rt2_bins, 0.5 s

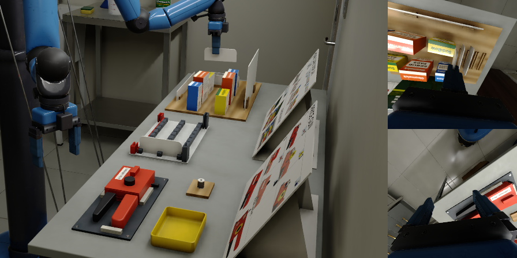R 282 -558 125, 0 -1 -100, 48 88 0, 94. L 498 441 173, 6 3 -100, 3 100 4, 2. Base. Camera 805 -1631 683, -17 91 -38, 98 20 6

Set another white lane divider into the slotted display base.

0 128 128 128 128 128 128 0 115 32 130 128 113 128 255 128 128 128
